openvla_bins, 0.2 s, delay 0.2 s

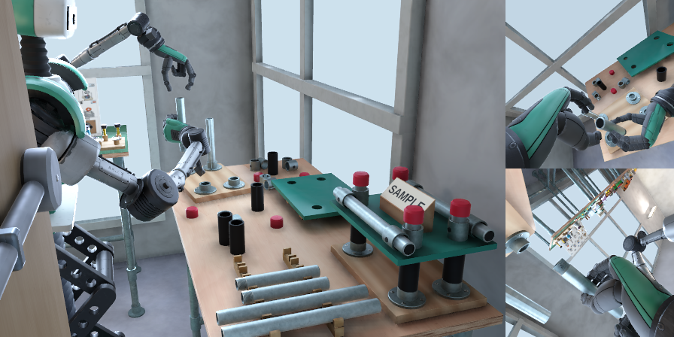R -231 -135 1570, 12 -40 91, -99 4 15, 18, tips 15 31 124, 21 63 125, 3 64 124, -12 64 121, -27 60 109. L -236 -262 1528, 3 95 32, -93 14 -33, 44, tips 15 -18 124, 24 -76 126, 7 -76 126, -9 -40 66, -21 -39 59. Base. Camera 566, -3 -95 -32

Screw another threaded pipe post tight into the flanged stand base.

128 128 128 128 128 128 8 128 128 128 128 128 128 128 128 128 128 128 128 128 128 128 128 142 133 128 128 128 116 128 128 128 128 128 128 128 128 128 128 128 128 128 128 128 128 128 128
